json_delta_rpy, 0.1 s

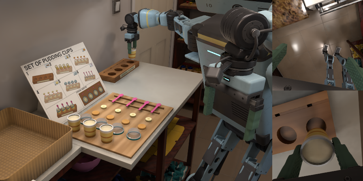R 49 -852 976, -2 0 -100, -86 -51 2, 54. L 507 362 1225, 0 0 -100, 0 -100 0, 110. Base. Camera 970 736 1560, -47 -77 -43, -86 51 2

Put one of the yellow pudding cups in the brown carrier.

{"right": {"position": {"x": 0.3, "y": -1.1, "z": -0.2}, "grip": 0.44}}
